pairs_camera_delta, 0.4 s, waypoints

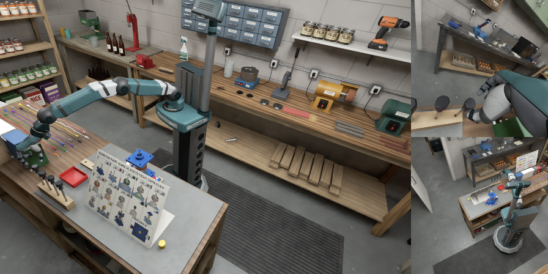R -816 116 1038, -1 88 47, -90 20 -39, 25, tips 15 19 125, 16 74 126, 6 43 75. Base. Camera 1008, 9 -79 -61

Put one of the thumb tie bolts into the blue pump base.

position x=+0 y=+22 z=+10 rotation rx=-0.1 ry=+0.0 rz=-0.2 grip=-1 thumb thumb_x=+0 thumb_y=+0 thumb_z=+0 index index_x=-1 index_y=-1 index_z=+0 middle middle_x=+0 middle_y=+0 middle_z=+0
